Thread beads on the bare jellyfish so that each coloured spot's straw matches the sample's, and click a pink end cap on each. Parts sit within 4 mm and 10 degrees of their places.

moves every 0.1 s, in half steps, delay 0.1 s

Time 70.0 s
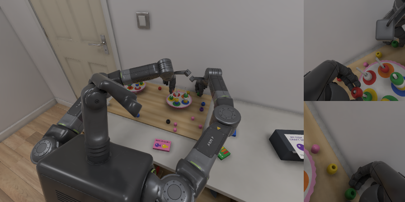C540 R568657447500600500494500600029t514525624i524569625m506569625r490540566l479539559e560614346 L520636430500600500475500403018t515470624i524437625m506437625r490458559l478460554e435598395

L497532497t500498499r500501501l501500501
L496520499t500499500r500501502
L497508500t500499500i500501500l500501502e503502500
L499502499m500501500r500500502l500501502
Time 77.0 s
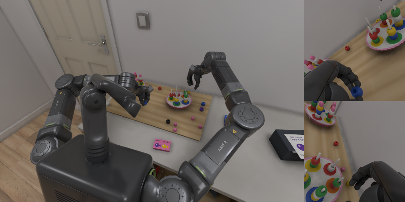C540 R553630429500600500461500592029t515525624i523569626m506569626r490541566l479539559e569602334 L483639414500600500460499408016t515468624i524437625m506438625r491460559l479460554e393601402

R559564469 L586458547t500497500i499501500m500501500l500499499e583480493
R547566474500498500500 L588464548t500496499r499498500e590484489
R536564481 L588472551
R523548489499498499500 L590474553t500497499i500502499l500500501
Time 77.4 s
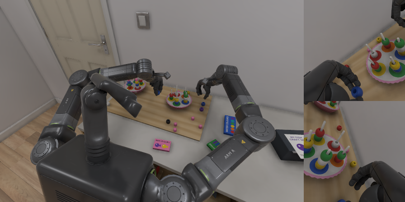C540 R566645423499600500459500591029t515525624i523569626m506569626r490541566l479539559e576610327 L503631424499600499460499408018t515469624i524436626m506437625r490459558l479459552e411596401

R511532494 L588478551t500499499m500501499r500500501
R500514497 L584482547t500499500r500500502l500501502
R497502497501500499500 L576488543t500496499
R497496497 L559498533t500492498i499503499m500503499r500500501l501500500e586504451
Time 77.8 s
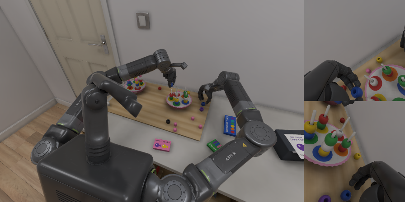C540 R568651422500600500459500591029t515525624i523569626m506569626r490541566l479539559e578614325 L522627435499600499460499408018t515470624i524437625m506437625r490458560l478459554e434596395

L538504523t500490497i499504499m500504499r500499498l501499498e567502458
L518500513e538502472
L504500504t501492498r500499497l500499498
hold
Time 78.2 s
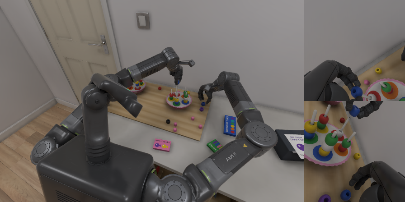C540 R569651422500600500459500591029t515525624i523569626m506569626r490541566l479539559e578614324 L530628440500600499460499408017t515468623i524436625m506437625r490457558l479459552e448595386

L496498499501500499500t501493498l500500499
hold
hold
L497498497t500494499r500500499
hold
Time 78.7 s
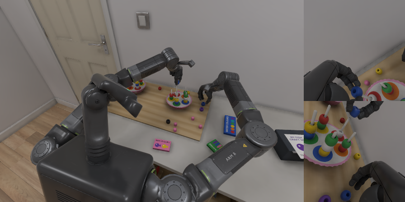C540 R568651422500600500459500591029t515525624i523569626m506569626r490541566l479539559e578614324 L530628440500600500460500408017t515468624i524437625m506437625r490457557l478458551e448596386

Lm500503499
L493496496t500494498i500503499
Lt500495499i500502500m500502499
Lt500496499r500500501l500500501
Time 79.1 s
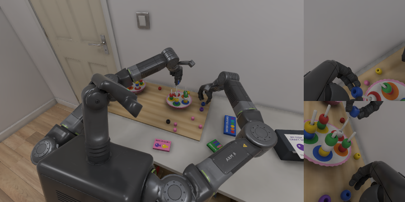C540 R569651422500600500459500591029t515525624i523569626m506569626r490541566l479539559e578614324 L530628440500600500460500408017t515469624i524437625m506437625r490457556l478458551e448595386

hold
Lt500497499i499502499m500501499r500500502l501501502
R499500499 L497502497t500498500i500501500m500501500r500501502
R497508500 L496510496r500501502l501501502
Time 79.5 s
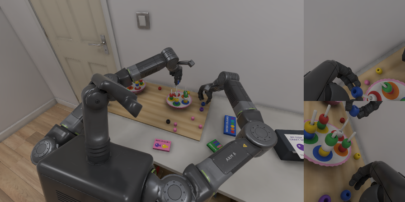C540 R568651422500600500459500591029t515525624i523569626m506569626r490541566l479539559e578614324 L530627440500600500460500408018t515469624i524437625m506437625r490458557l478459552e447595387

R497514500 L494516498t500496499m500502500
R496516499 L496520499t500497499
R497516497 L497524497t500498499m500501499
R499516499 L497532497t500499500r500500501l500500501
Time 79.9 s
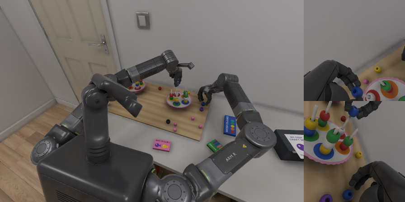C540 R568654422500600500459500591029t515525624i523569626m506569626r490541566l479539559e578615324 L530631440500600500460500408018t515469624i524436626m506437625r490458560l479460554e446597388

R499510499e498502506 L496536499t499500500i499500500r500501502l500500502
R497504500e497498503 L496538499t500498499i499501499m500501500
L497532497t500498499
L497522497t500496499i500502499
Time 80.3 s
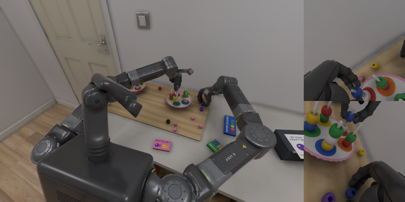C540 R568657423500600500459500591029t515525624i523569626m506569626r490541566l479539559e578616324 L529639440500600500460500408019t515470624i524436626m506437625r490459561l479460556e444601390

L497512497t501493499i500504499m500503499l500500499
Lt501489497i499505499m500505498r500499498l500500498
Lt501490498i499505499r500500497
Lt500492498m500504499r500500497l501499498
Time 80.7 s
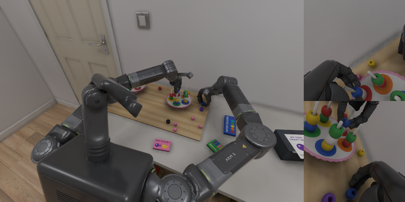C540 R568657423500600500459500591029t515525624i523569626m506569626r490541566l479539559e578616324 L530643440500600500460500408017t515469624i524437625m506437625r490459561l478460555e444603391

Lt500494499i500504499r500499497l501499498
Lt500496499i500503499m500503499l500499498
Lt500497499i500502499m500502499r499499499l500500499
R496496499 Lt500498500i499501500m500501500r499500501l500500501
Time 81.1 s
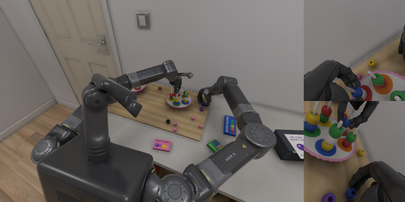C540 R568657423500600500459500591029t515525624i523569626m506569626r490541566l479539559e578616324 L530643440500600500460500408017t515469624i524437625m506437625r490458557l479459552e444603391

Lt500498500r500500503l500501502
Lr500501503l500501503
L496498499t500498500i500501500r500501503
Lt500499500m500501500l501501502
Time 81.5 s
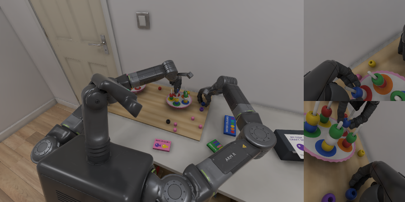C540 R568657423500600500459500591029t515525624i523569626m506569626r490541566l479539559e578616324 L530643440500600500460500408018t515470625i523437625m506437625r490459560l478460554e444603391

Ri500498500m500497500 Lr500500502
R497498497t500504501i500495500m500495500 Lt500499500i500501500m500500499r500499500l501500500
Ri500495500 L497500497t500500499i500499500m500499500r500500499l500499499
R499500499t500505500 Lt500501500
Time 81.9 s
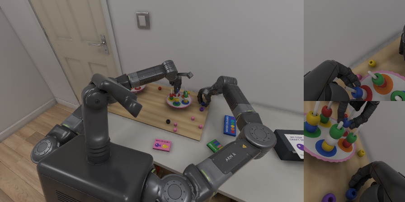C540 R568657422500600500459500591024t515526625i523566626m506565626r490541566l479539559e578616324 L530643440500600500460500408019t515470625i524436626m506437625r490459562l479460556e444603391

R499498499t501505499i500497500m500497499 L496498499t500502500i500498500m500498500
Rt500502500i500499500m500499500 L493484505t500503500i500497500m500497500
Rt500501500 L487466512t500505500i500495500m500495500
R496476499 L469460529500502500500r500500502l500500502
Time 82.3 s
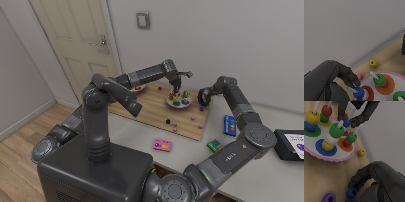C540 R568657423500600500459500591020t515529625i523564626m506564626r490541566l479539559e578616324 L529641441500600500460500408024t515473625i524434626m506434625r490459561l478460555e444602391

R492448501t500502499m500499499 L451470553i500498500r500501503
R476424509 L439486566500504500500r500501503
R460410515 L436502569r500500502l500500502e473510516
R443408522t500503499i500499499 L436518569501504499500t501500500r500500502e474514520
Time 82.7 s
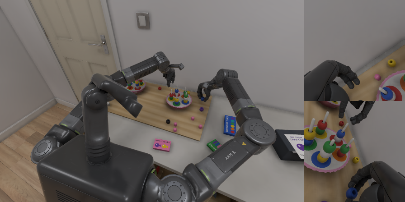C540 R565646424500600500459500591019t515529624i523564626m506564625r490541566l479539559e577612326 L519636453500600500458500409030t514476625i524431626m506431625r490460564l478460557e439601394

R432416528 L439530566501504499500r500500502
R424434532 L447542557l501501501
R420450533t500501500i501500500e456468544 L459548546500502500500l501501501
R434472527t500504499i500498500m500497499e464478535 L472544529
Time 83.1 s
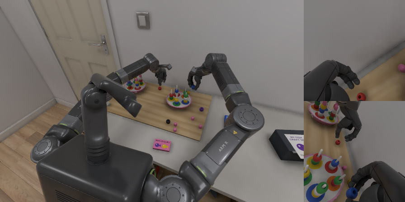C540 R550629431500600500459500591019t515530624i524564625m506564625r490541566l479539559e570603334 L507645467500600500456500410031t515476625i524431626m506431625r490460566l479460559e432605398

R454490518501500501500t501508498i499496499m500496498r500500497l500500498e476494524 L485532511
R475500507t501510498i499495499m500495499l501500497 L494518500
Rt501509498m500496499r500500497 L497504497
Rt501507498i499496499r500500497l501501498
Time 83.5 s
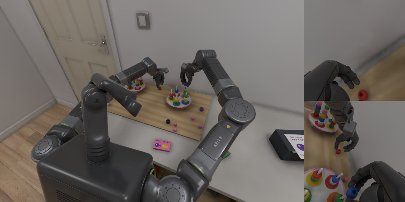C540 R542627434500600500459500591017t515531624i524563625m506563625r490541563l479539557e565600339 L504651470500600500455500410031t515476625i524431626m506431625r490460566l479461559e431610399

R499498499t500505499i499497499m500497499l500500498
Rt500502499i499498499m500499499r500500497l500500498
R499504499t500502500i500499500r499501498l500501498 L497504497
R501514499r499501500l500501500 L497512497
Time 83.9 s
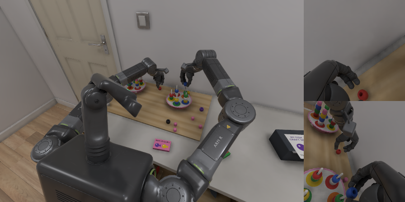C540 R542628434500600500459500591018t515530624i524563625m506563625r490541560l479540554e565600339 L504651470500600500456500410031t515476625i524431626m506431625r490460566l479461559e431610399

R501520499t501505499i500498499 L497516497
R500522497t501504499 L497516497
R497524497t501503499m500499500 L497516497
R497530497i499498500m500498500 L497514497
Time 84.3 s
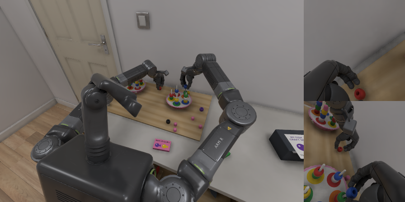C540 R542633434500600500459500591018t515530624i524564625m506563625r490541560l478541555e566603338 L504655470500600500455500410031t515476625i524431626m506431625r490460566l479461559e430612400

R497526497t501505499i499497500 L497508497
R499516499t501507498i499496499m500497499r500500499l500500499
Rt500506499r500501498l500500498
R497500497t500504499i500497499m500498499
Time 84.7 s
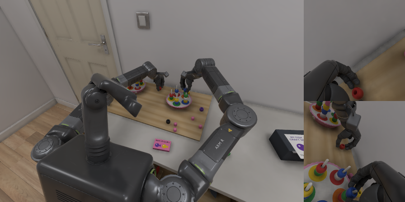C540 R542638434500600500459500591017t515531624i524563625m506563625r490541560l478541554e567606338 L504657470500600500456500410031t515476625i524431626m506431625r490460566l479461559e430613400

Rl501500500
R499498499i500498500r500499501 L497498497
Rt501503500m500499500 Lt500497500i500503500m500502500
Rt500501500i500499500r500500501 Lt500494500i500506500m500505500
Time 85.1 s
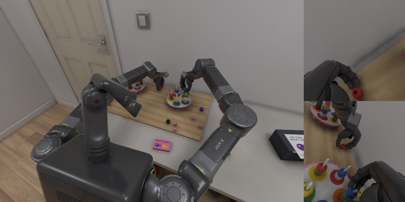C540 R542638434500600500459500591018t515530624i524563625m506563625r490542559l479541554e567606338 L504657470500600500456500410030t515476625i524431626m506431625r490460566l479461559e430613400

R497500497t500499500i500500499m500501500r500501499l500500499 L497500497m500505500
Ri500501500 Lt500493498i499504499m500503499
R499498499t500498500i500502500m500502500 Lt501488497i499506498m500505498r500500497l500500498
R499478499t500498500i500503500m500503500 Lt501490497
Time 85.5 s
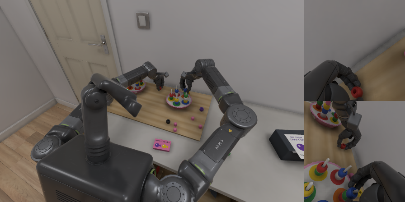C540 R542638434500600500459500591020t515529624i524564625m506564625r490542559l478541553e567606338 L504657470500600500456500410019t515470624i524436625m506436625r490460566l479461559e430613400

R501452496t500496500i500504500m500504500 L497496497t501489497i499507498m500506498r500500497l501500497
R519434490m500504500r500499503l500499502e489466504 L498476493m500505498r500500497
R544430483r500499504l500499504 L501450487t501491498r500500497l501499498
R569438476r500500504 L509430465t501492498i499505499m500504499r500500497l500500498
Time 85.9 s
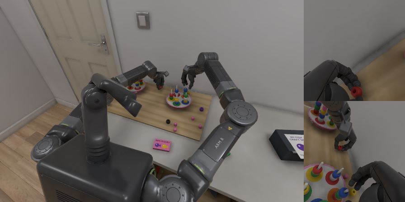C540 R546628433500600500459500591028t515525624i524568625m506568625r490542560l478540554e566602338 L504654470500600500456500410017t515469624i524437625m506437625r490460562l479461556e430612400

R586460469r500500502l500500503 L522426442m500503499r500500497l500500498
R592482469i500501500r500500502 L529428425t500493498i500504499l500500498e498454493
R585496471l501500502 L533434414t500495498i500503499m500502499r500499498l500499498e499454489
R564506476499500499500r500500502 L534442410t500496499e509462487
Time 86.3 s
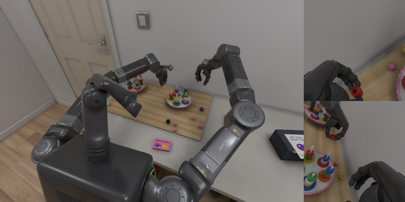C540 R565621427499600500459499591029t515525624i524569625m506569625r490541564l478540558e568599334 L510639457500600500455500410018t515469624i524437625m506436625r490460559l479460553e429603399

R537510485r500499501 L535446409r499498500e515468484
R517510493r500499501l500499501 L537454407t501494499r499498500e522472482
Rr500499501 L539460404t501492498i499503499m500503499r500498499e527472479
L539470404i499504499l500499499e528476477
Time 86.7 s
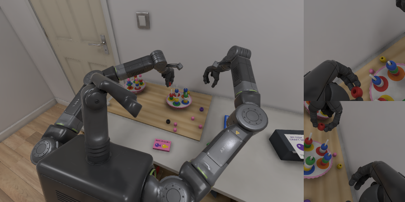C540 R573624425500600500459500591029t515525624i524569625m506569625r490541565l479539559e570600333 L519628437500600501456500410018t515470624i524437625m506436625r490458558l479459552e430595396

L537480407
L526496432r499499499
L515514459
L505516483
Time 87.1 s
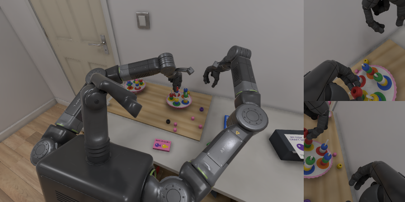C540 R573623424500600500459500591029t515525624i524569625m506569625r490540566l478539560e570600333 L526626419500600501456500410018t515469624i524437625m506436625r490457557l478458551e436590392

hold
hold
hold
hold
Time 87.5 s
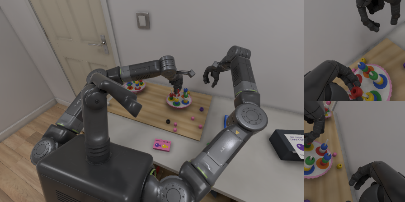C540 R573623425500600500459500591029t515525624i524569625m506569625r490540566l478539560e570600333 L527628418500600500456500410018t515469624i524437625m506436625r489457557l478458551e436591392

hold
R497498497
L497498500
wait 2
L499506499
L497514497500502500500
